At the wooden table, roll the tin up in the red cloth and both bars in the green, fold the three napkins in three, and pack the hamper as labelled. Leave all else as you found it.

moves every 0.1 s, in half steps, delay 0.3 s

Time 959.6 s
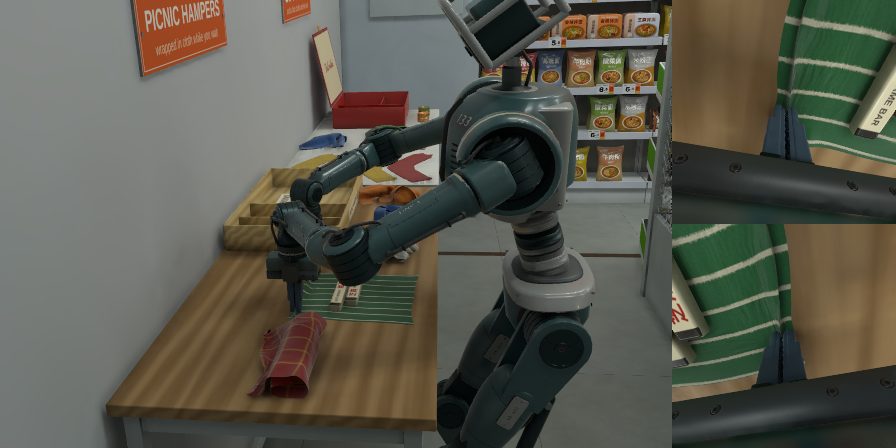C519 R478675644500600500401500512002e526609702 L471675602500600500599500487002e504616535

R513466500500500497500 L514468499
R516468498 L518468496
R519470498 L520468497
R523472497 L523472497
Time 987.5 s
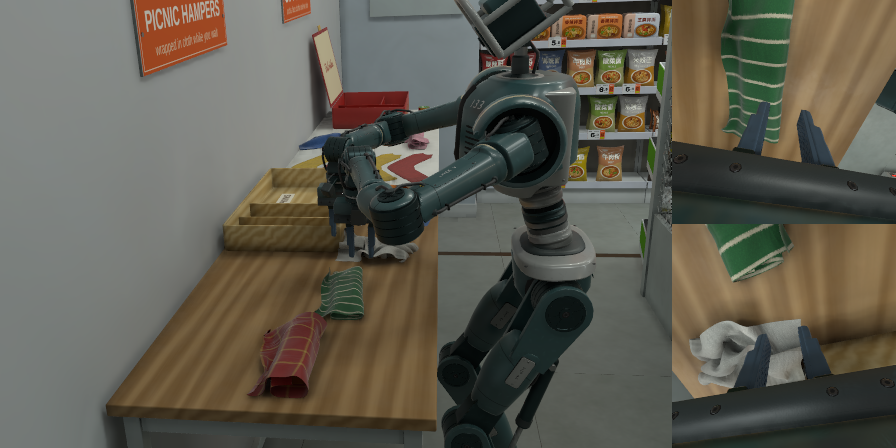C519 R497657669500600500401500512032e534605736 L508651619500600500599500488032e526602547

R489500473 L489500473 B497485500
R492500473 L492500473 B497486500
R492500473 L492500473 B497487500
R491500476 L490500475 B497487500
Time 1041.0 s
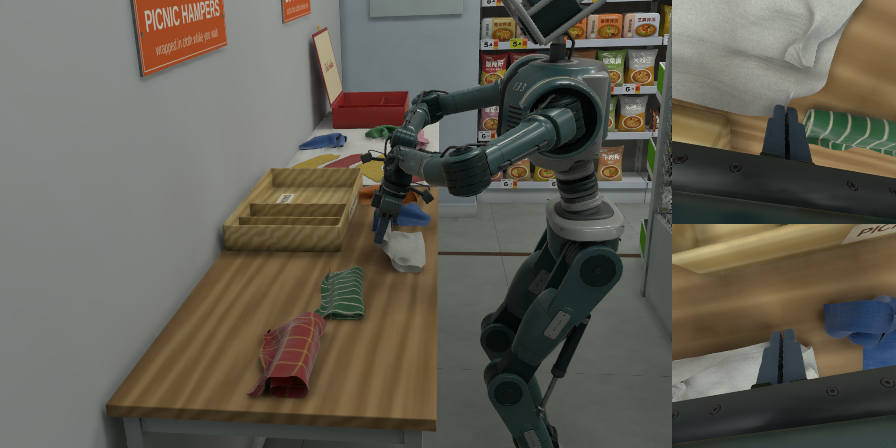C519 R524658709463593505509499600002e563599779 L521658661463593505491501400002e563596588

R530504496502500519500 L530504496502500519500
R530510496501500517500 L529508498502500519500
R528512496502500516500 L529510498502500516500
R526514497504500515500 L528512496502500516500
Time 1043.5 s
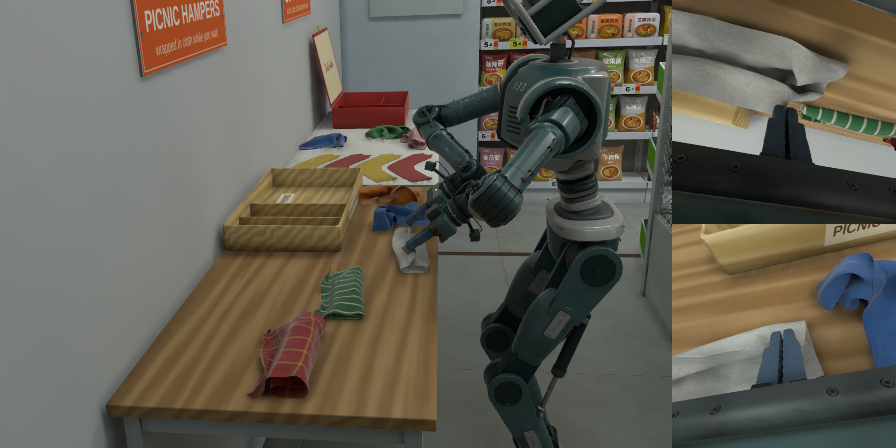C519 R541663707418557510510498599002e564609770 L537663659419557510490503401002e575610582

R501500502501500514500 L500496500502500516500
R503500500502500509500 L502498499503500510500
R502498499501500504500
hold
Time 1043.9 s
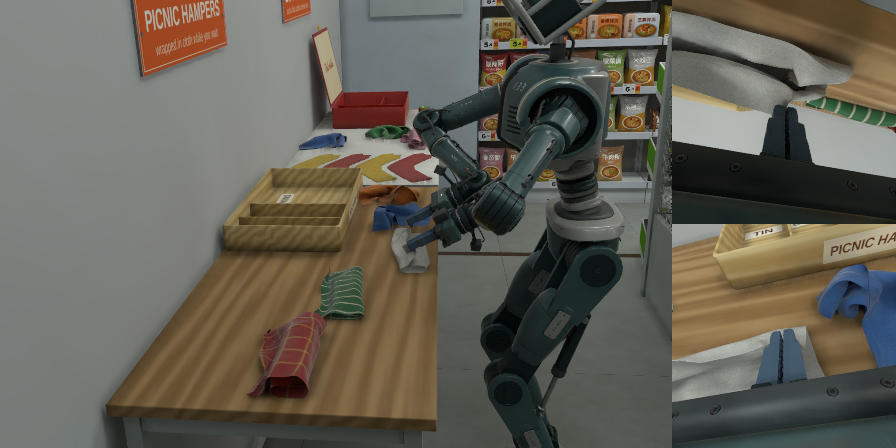C519 R541662707411544511511497599002e563611766 L538662660411544511489503401002e577614583

L500500500498500501500
hold
hold
hold
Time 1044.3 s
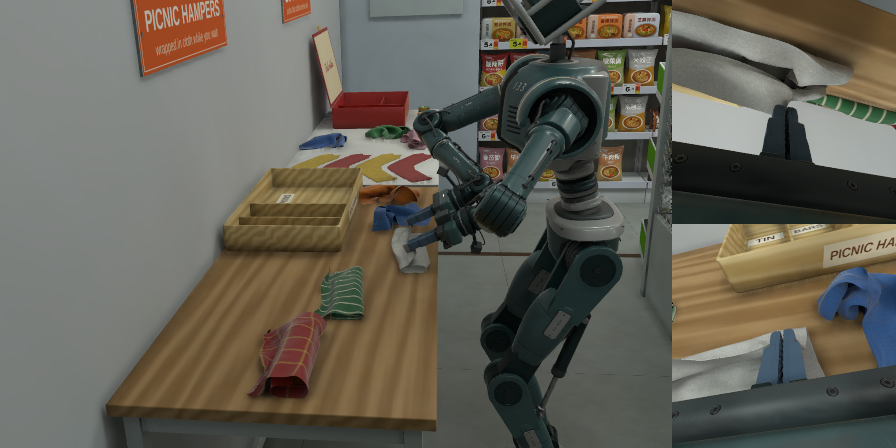C519 R541662706410543511511497599002e564612766 L538662659410542511489503401002e577614583

hold
R506504501 L506504501
R513508500 L512506499
L509506498
R504502499 L504502499
hold
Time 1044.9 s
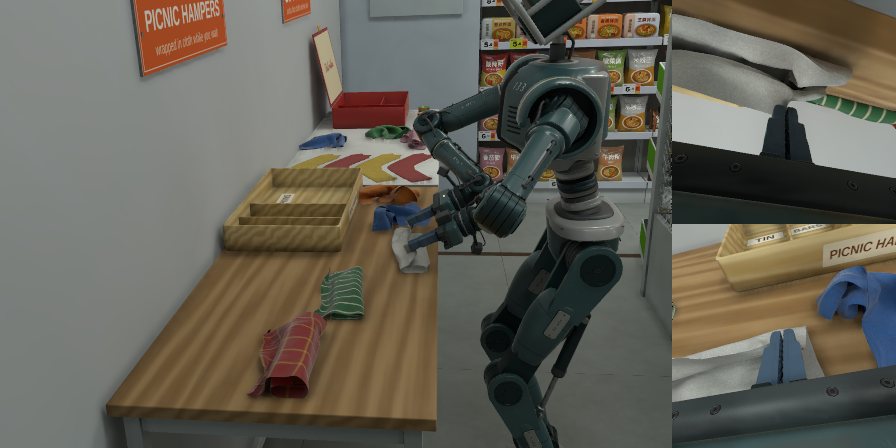C519 R542663707410543511511497599002e564612765 L539663659410542511489503401002e577615583

hold
hold
hold
R500500500500500500528 L500500500500500500528
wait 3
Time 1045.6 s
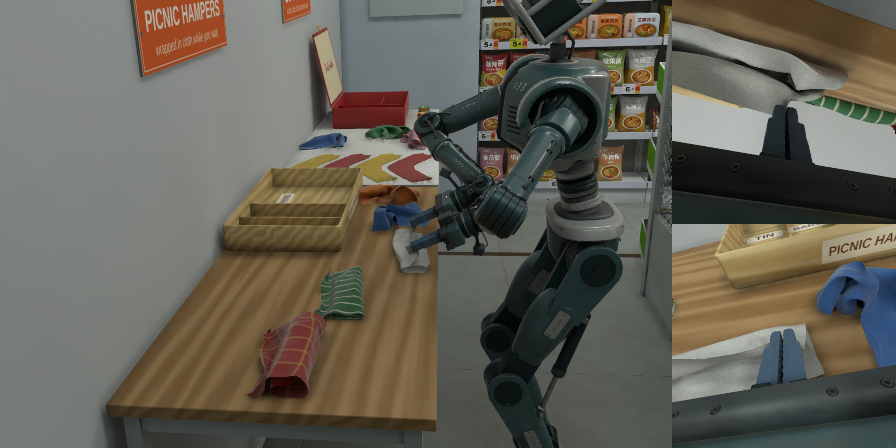C519 R543663706410543511511497599002e564613765 L539663659410542511489503401002e578615583

hold
hold
hold
hold
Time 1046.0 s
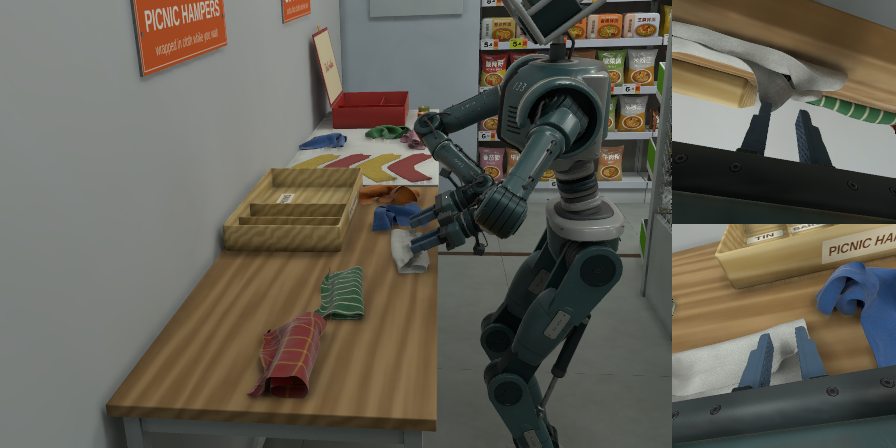C519 R543663706410543511511497599030e564613765 L539663659410542511489503401030e578615583

hold
hold
R497494500499500493500 L497494500498500491500
R494486499498500484500 L494486499498500481500
R491478502497500474500e493468526 L491478502496500472500
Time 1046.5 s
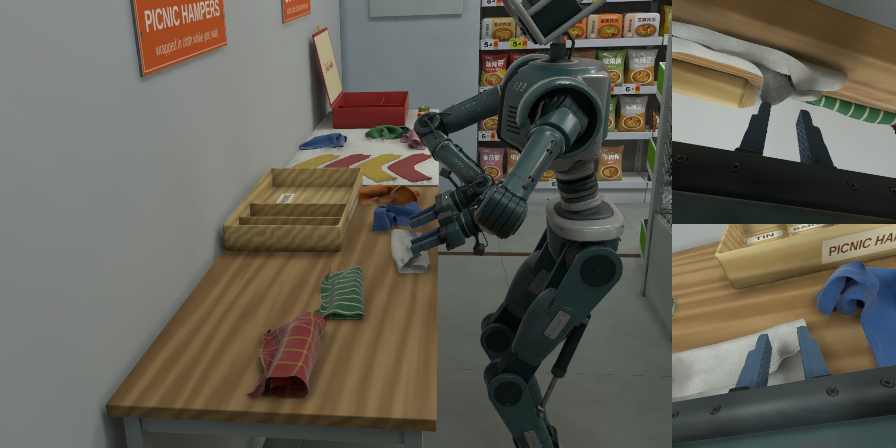C519 R543663706410543511511497599030e564613765 L539663659410542511489503401030e578615583

R491476502497500467500 L491478502495500468500
R490476500496500462500 L488478501494500464500
R490482500495500461500 L490484500496500462500
R487486500496500462500 L488488501495500461500
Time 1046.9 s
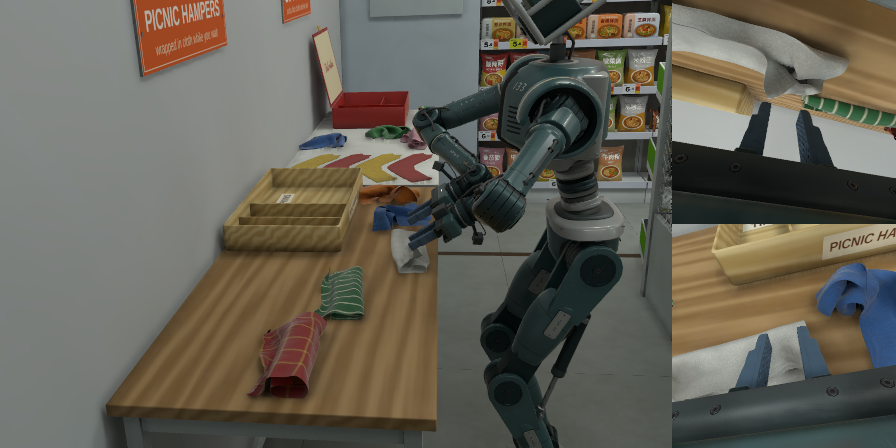C519 R541659707419557511511497599030e563608770 L538659659419557510490503401030e575609582

R486490501494500464500e501476527 L488492501495500461500
R487492503494500464500e501476524 L487494503495500461500
R487494503494500464500 L488496501496500462500
R487496503496500462500 L488496504494500464500
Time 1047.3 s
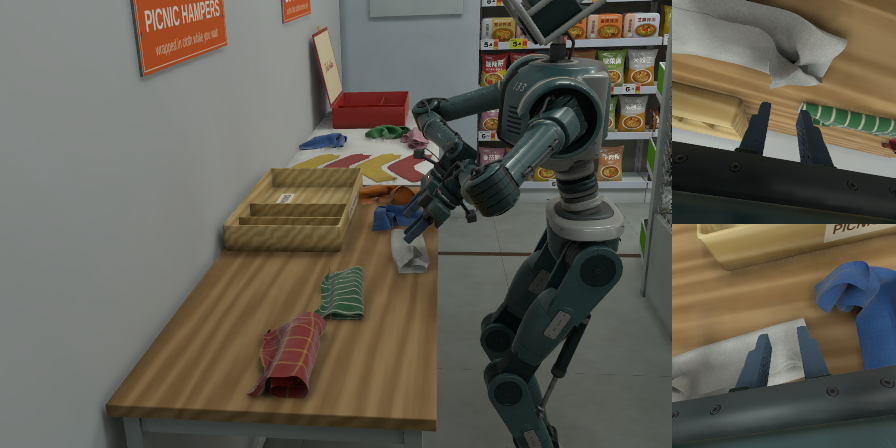C519 R539656707438578508510498599030e563603777 L535656660437578508490502400030e571602582

R485496504496500462500 L487498510494500464500
R485498507496500462500 L488502517495500461500
R485502507494500464500 L489504521495500461500e461486538
R486506508495500468500 L488506527496500465500
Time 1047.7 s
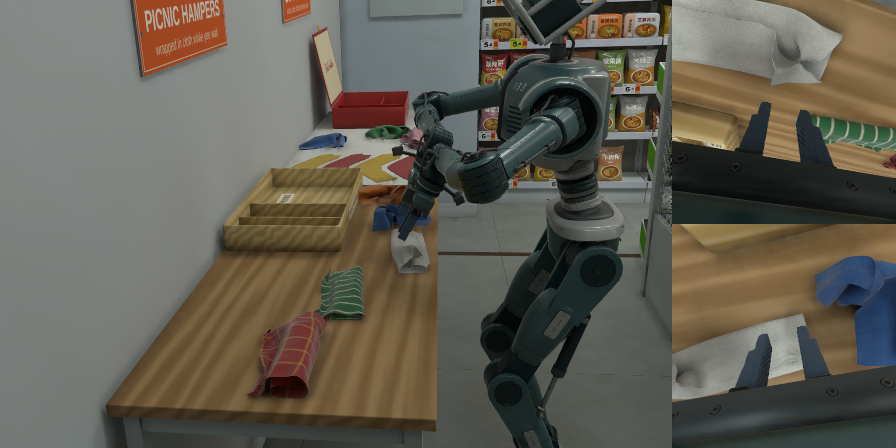C519 R536655708461592505510498600030e564600780 L532655661460592505491501400030e566597585

R489508509496498472500 L490508529496500472500
R491508507495498478500 L491508525495500478500
R494504505498500484500 L494504518498500484500
L497502510
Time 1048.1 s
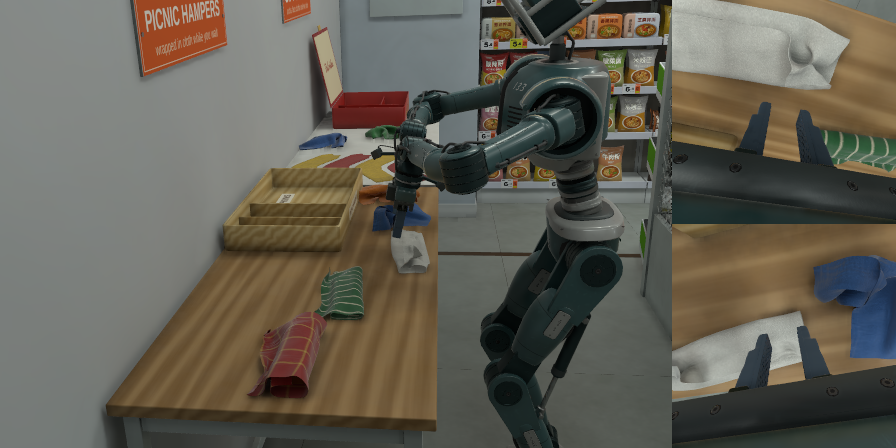C519 R533656709484599502509499600030e564600781 L530656666484599502491501400030e559595594

hold
R500500500500500500500
hold
hold
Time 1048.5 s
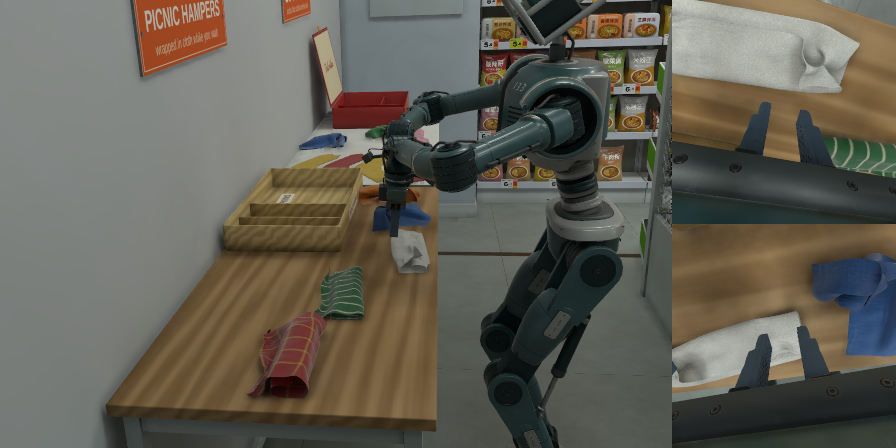C519 R532657710491600501509500600030e564600780 L529657669491600501491500400030e556596597

L500508500499500498500
L500518500499500496500
L498528501501500494500
L497532500501500494500
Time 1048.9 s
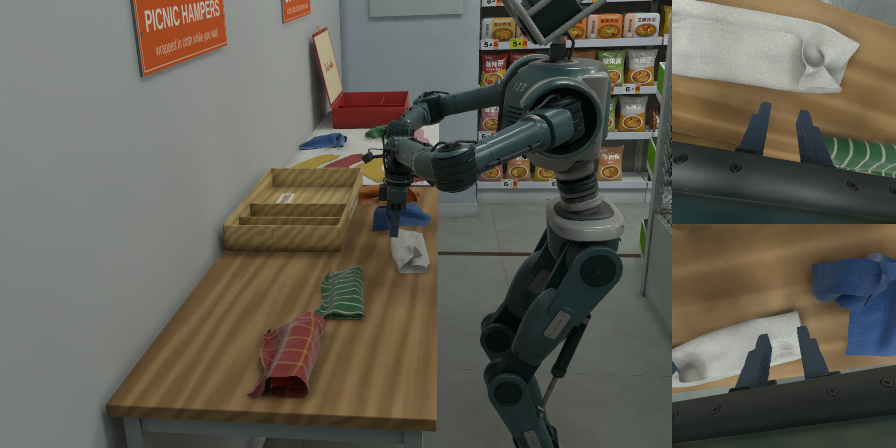C519 R532657710491600501509500600030e564600780 L529658669492600501491500400030e556596597

L497536500498500494500
L497536500498500494500
L502534499499500493500
L505532493501500494500
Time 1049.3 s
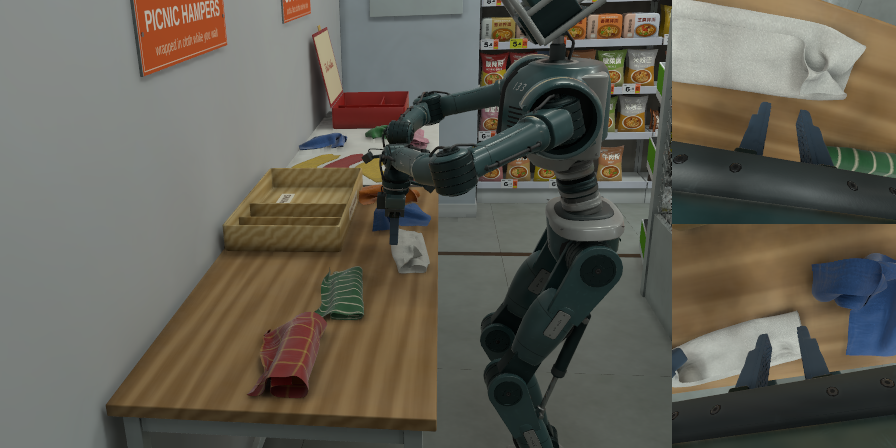C519 R532657710491600501509500600030e564600780 L529664669496600500491500400030e556599599

L516522488500500497500
L524514481
L528508478
L528508478
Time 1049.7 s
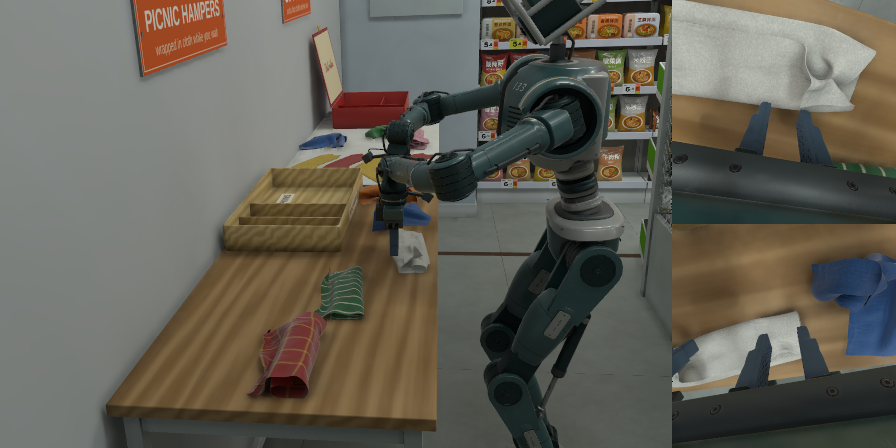C519 R532657710491600501509500600030e564600780 L530670668500600500491500400030e557602599

L527506476
L527506476
L527506476
L527506476
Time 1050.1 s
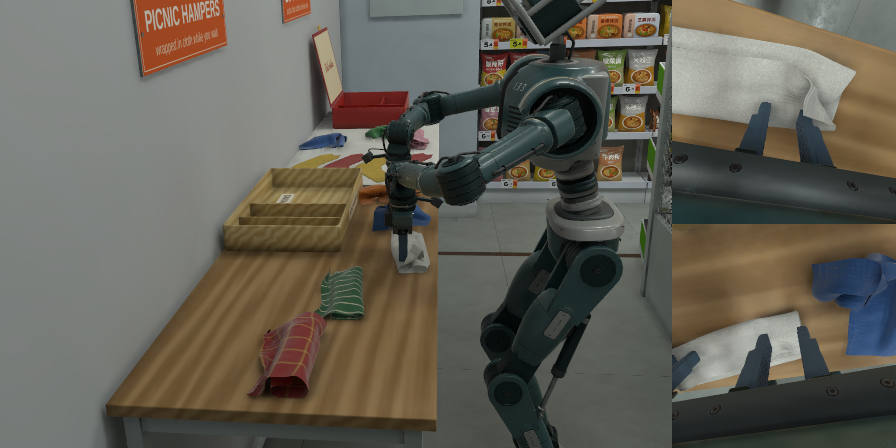C519 R532657710491600501509500600030e564600780 L536672662499600500491500400030e560602594

L526506475
L526504475
L526504475
L526500475
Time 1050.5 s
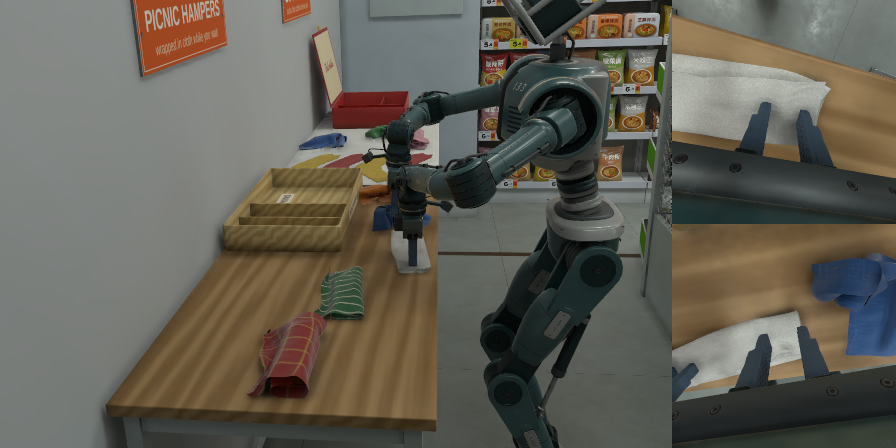C519 R532657710491600501509500600030e564600780 L541673658499600500491500400030e565602588

L523494477
L518486481
L507478489
L497468500
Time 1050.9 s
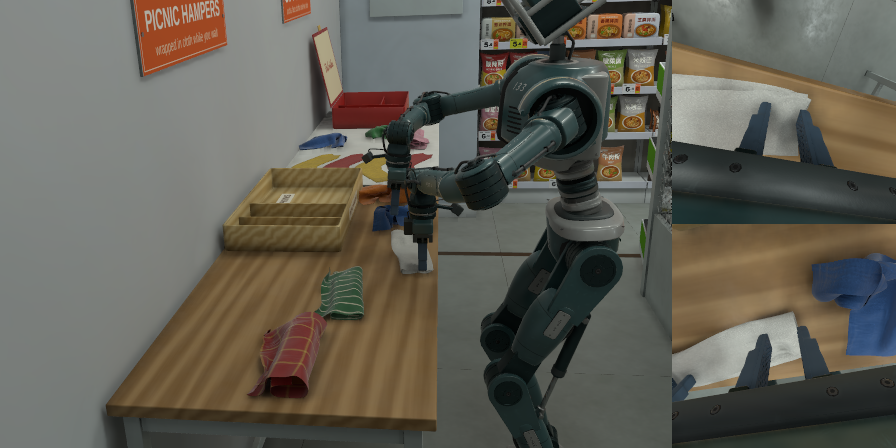C519 R532657710491600501509500600030e564600780 L547673653499600500491500400030e569601583

L492466503
L491466505e491478502
L490470503e492484503
L492472503e494486502
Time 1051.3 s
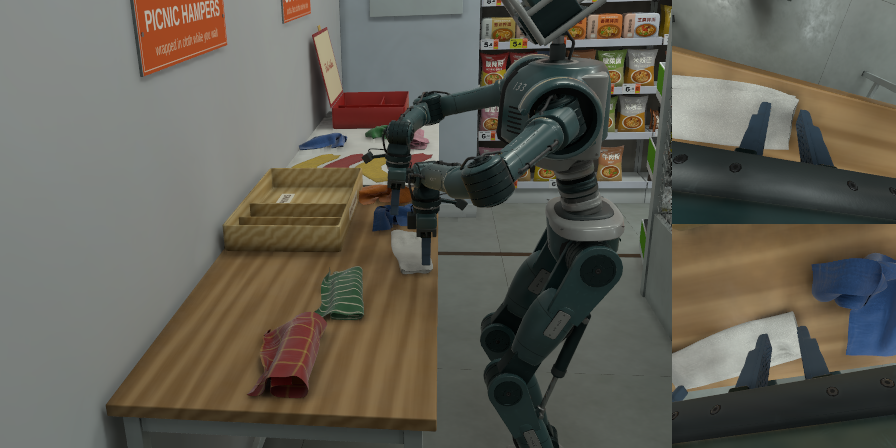C519 R532657710491600501509500600030e564600780 L547667652499600500491500400030e570598582

L495480504e497494500
L497486502e497494502
L498494501
hold
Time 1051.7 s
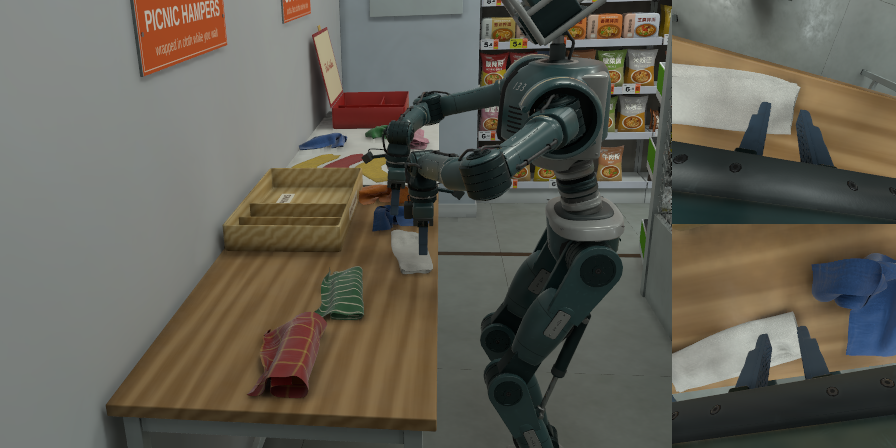C519 R532657710491600501509500600030e564600780 L545661652499600500491500400030e569595582

hold
hold
R501496507500494500500 L498502504
R499492518500488497500 L496504508
R499488531502482496500 L497506512
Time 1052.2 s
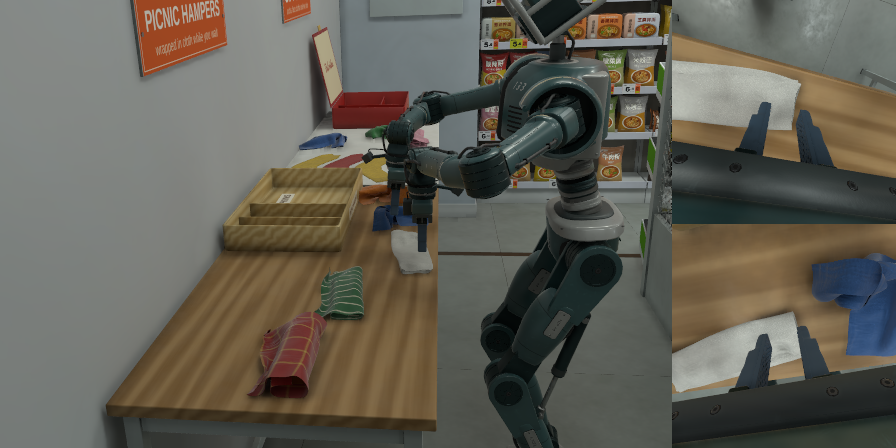C519 R532657710491600501509500600030e564600780 L545661652500600500491500400030e569595582

R500486538502476496500 L497508515
R501484540500474497500 L495508517
R499484541499474496500 L494508518
R499484541501474494500e512480531 L494508518
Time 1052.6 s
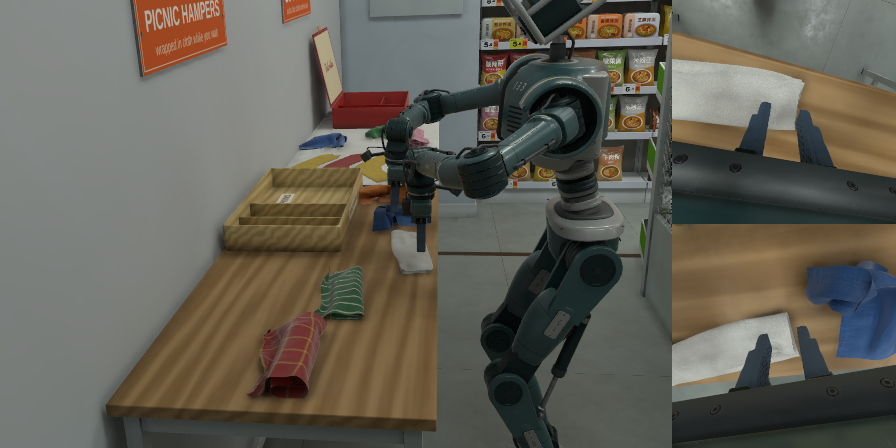C519 R532655715493600501499499600030e566599785 L544662654500600500491500400030e567596584

R499484541502474496500 L495508517
R500484538502474496500 L494508515
R501484540501474494500 L495508517
R501486543499476496500 L495510517
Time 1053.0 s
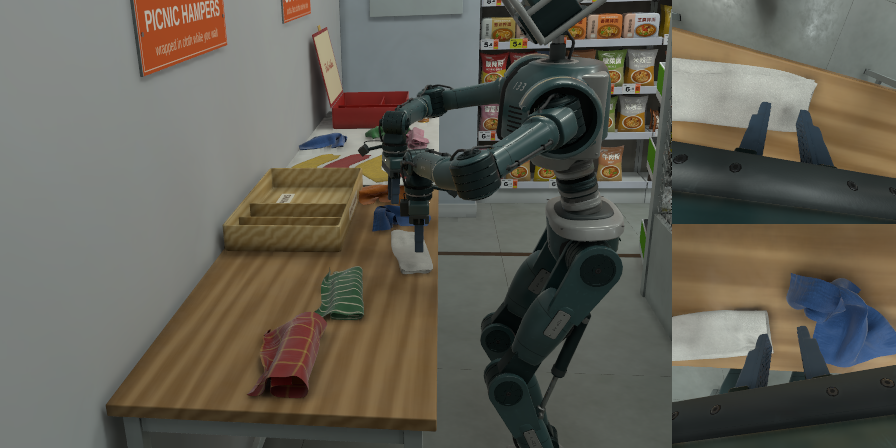C519 R532652723496600500480499598030e568595792 L543663658500600500491500400030e564597587

R502490542500476497500 L495510517
R502492542502476499500 L494510515
R504492543500478500500 L494512515
R505494545500478500500 L496514514
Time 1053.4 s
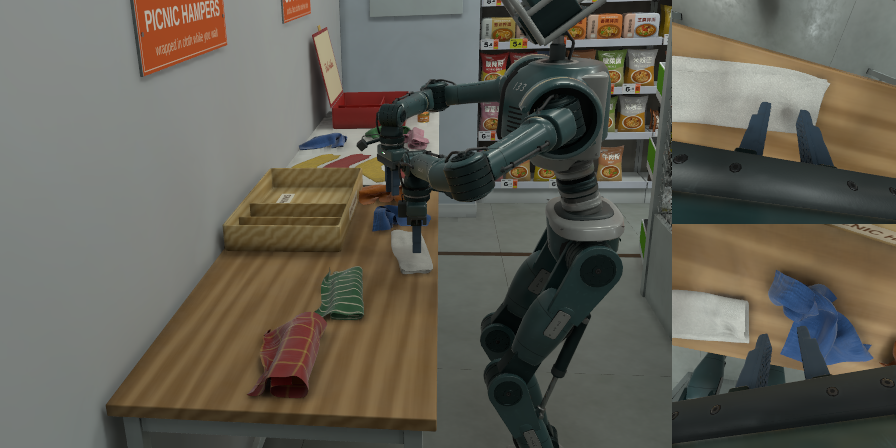C519 R533648733500600500460500592030e572593798 L542666662500600500491500400030e562599591

R506496543500478500500 L496516511
R505496542500478500500 L496516508
R505496542500478500500 L497518505
R505496542500478500500 L498518504
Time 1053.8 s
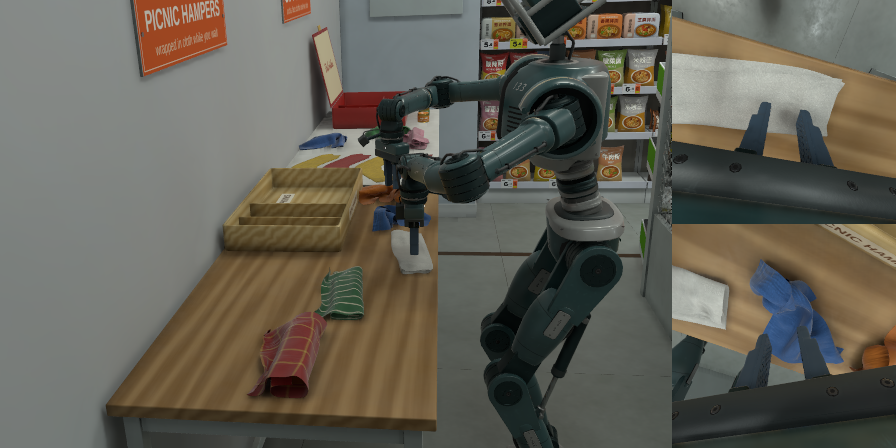C519 R533647742500600500446500584030e577592804 L541668665500600500491500400030e560601593

R505496542500480500500 L500518503
R505496539500482500500e523486523 L500518500
R504498535500484500500e521488519 L498516501
R504498525500486500500 L498512501
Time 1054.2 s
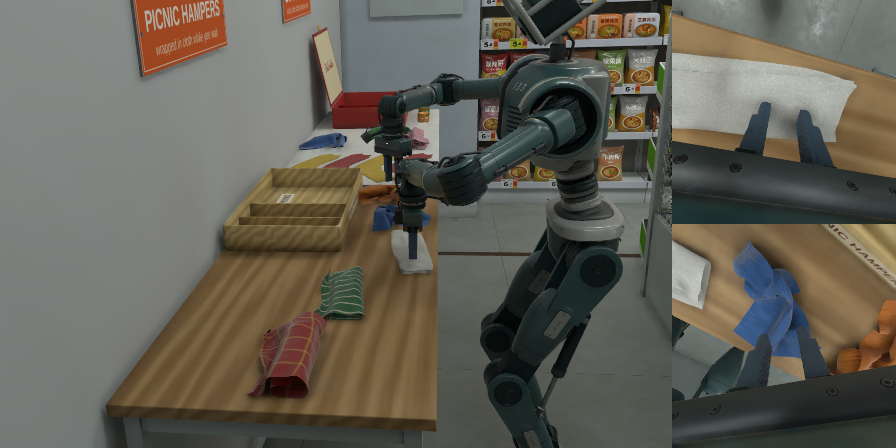C519 R534646750500600500435500576030e583591810 L541672665500600500491500400030e560602595

R502498516500490500500 L498508501
R500498510
hold
R500500500
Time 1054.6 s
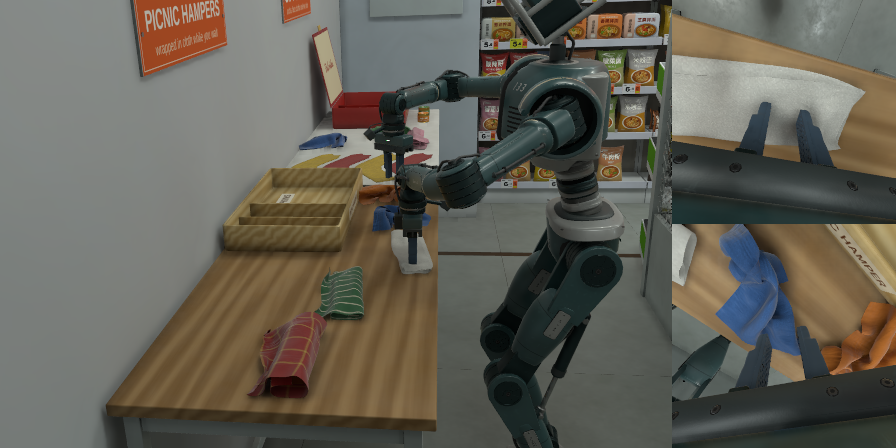C519 R535646756500600499426500568030e586590813 L540675666500600500491500400030e560604595

hold
hold
hold
R501500504500496500500 L498500491
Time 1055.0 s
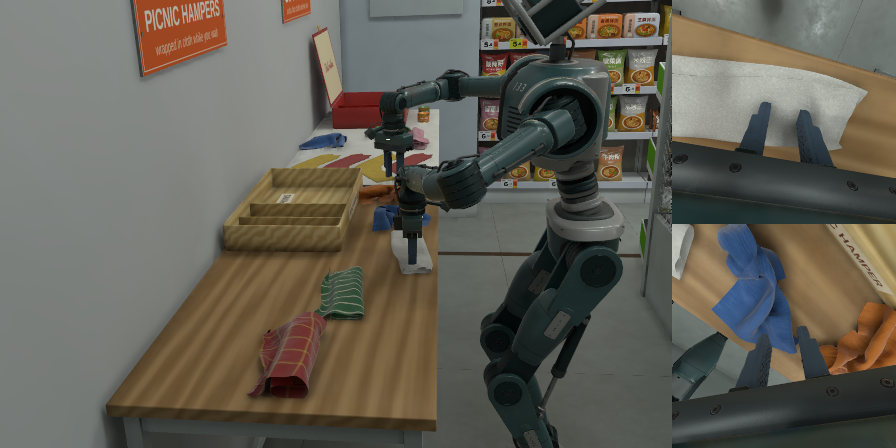C519 R535646757500600500426500567030e586590813 L540675666500600500491500400030e560604595

R500498510500492500500 L498500481
R501498517500488500500 L496500472
R502498522501484502500 L495500468
R503498523501482502500 L494502464
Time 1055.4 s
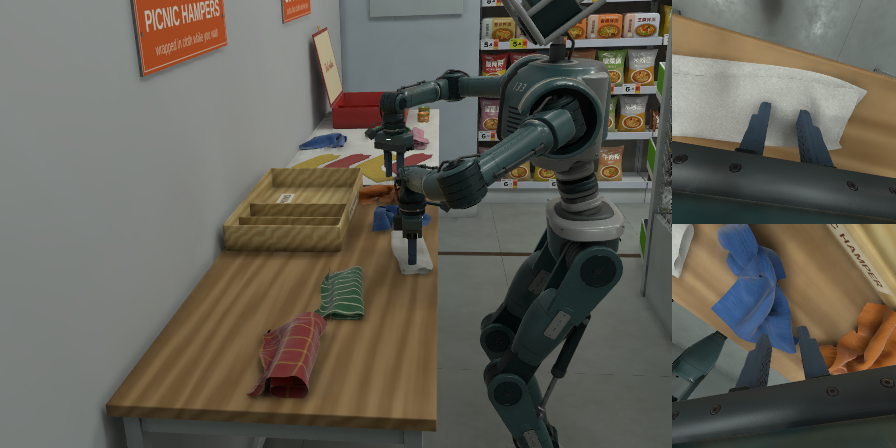C519 R536646758500600500424500565030e587589814 L540675664499600500491500400030e561603594

R503498520500482500500 L496502462
R503496520500484500500 L496500462
R503498523500484500500 L494500464
R502498522500482500500 L494500464
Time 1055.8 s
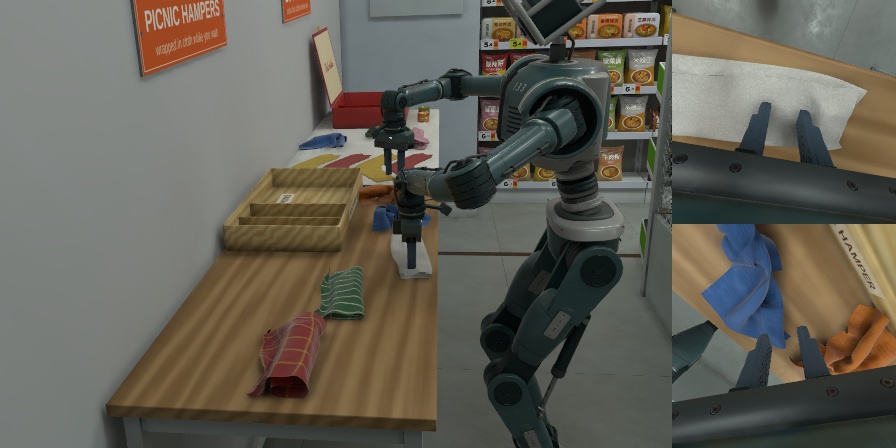C519 R536645762500600500417500555030e590589816 L539675657499600500491500400030e565602588

R502498522500482500500 L494502464
R502496522500484500500 L494502464
R503496523500484500500 L494500464
R503498523500482500500 L494502464
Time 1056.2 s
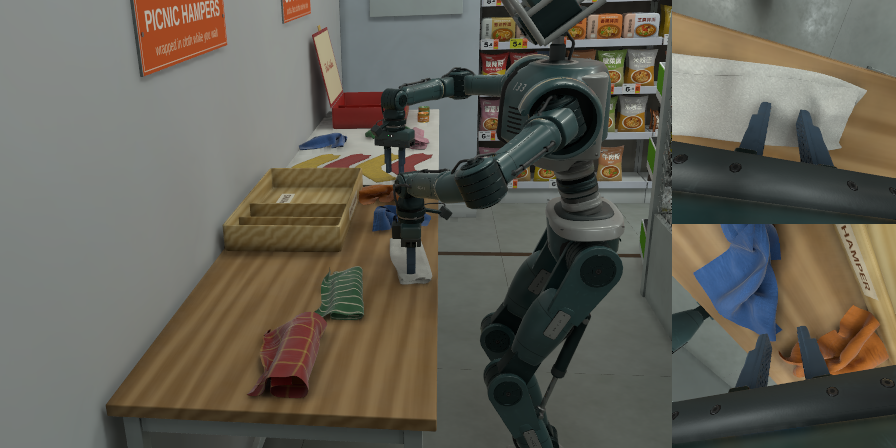C519 R537645767500600500410500544030e593589818 L538675649500600500491500400030e569600584

R502498522500482500500 L494502464
R502498522500482500500 L496500462
R503498523500484500500 L496502462
R505498522500484500500 L494502464e516484485
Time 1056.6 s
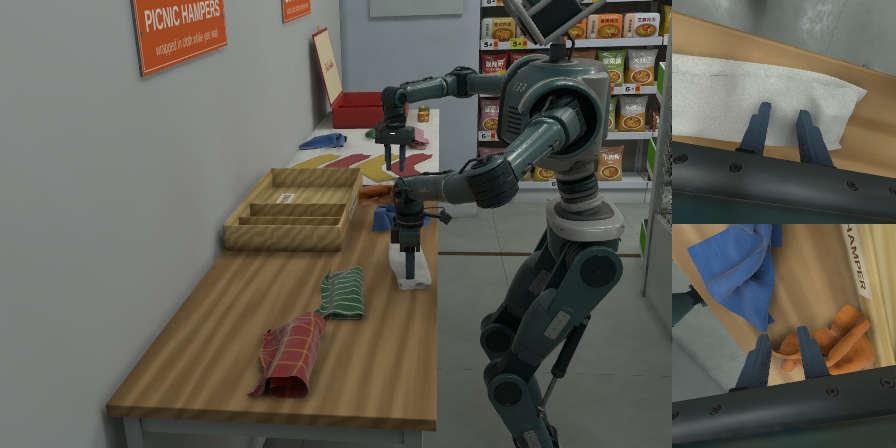C519 R537644772500600499405500533030e596588820 L537675641499600500491500400030e573598579

R503498520500484500500 L494502464
R502498519501484502500 L494502467
R502498516501486502500 L495502471
R501498512500490500500 L497502477
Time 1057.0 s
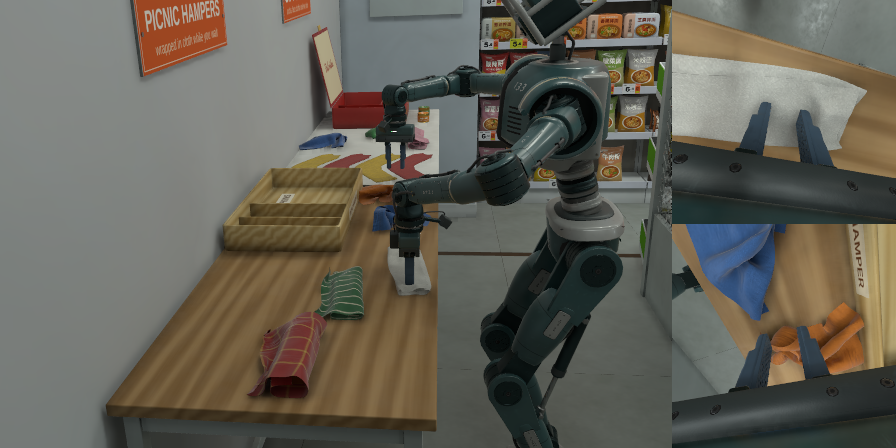C519 R538643776500600499402500521030e599588821 L536675634499600500491500400030e577596576

R500500510502492499500 L498502484
L499502493
hold
hold
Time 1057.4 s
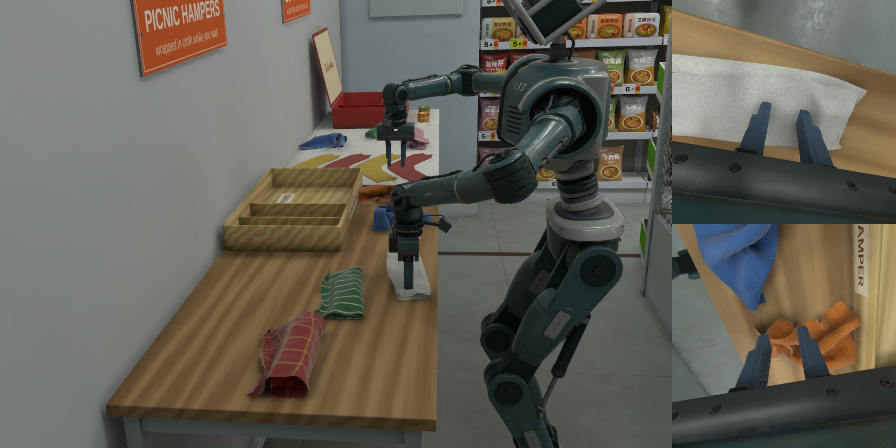C519 R538643779500600500401500512030e601587822 L535675629499600500491500400030e580595574

R500500500500504500504 L501480502499500498504
R501502502500510500500 L501460507
R504502505500514500500 L502446532
R505504506500516500500 L509450557500502500500
